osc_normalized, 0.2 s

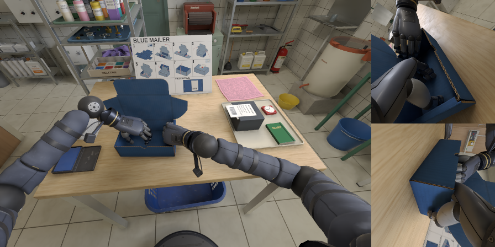R 527 6 37, 81 -7 -59, 9 100 1, 4, tips 13 38 123, 20 57 123, 4 58 126, -13 58 121, -27 58 109. L 508 157 19, 10 -2 -99, 9 100 -1, 46, tips 16 -16 125, 21 -76 126, 4 -77 125, -13 -78 122, -28 -80 109. Base. Camera 124 -7 535, 67 -5 -74, -8 -100 0

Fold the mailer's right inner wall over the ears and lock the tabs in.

[0.003, -0.001, 0.045, 0.018, 0.207, -0.001, 0.90, -0.016, -0.118, 0.044, 0.000, 0.048, 0.014, -0.002, 0.045, 0.016, -0.001, 0.022, 0.003, 0.000, 0.014, 0.000, 0.000, 0.000, 0.000, 0.000, 0.000, 0.000, -0.04, -0.008, -0.003, 0.000, 0.000, 0.000, 0.000, 0.000, 0.000, 0.000, 0.000, 0.000, 0.000, 0.000, 0.000, 0.000, 0.000, 0.000, 0.001]
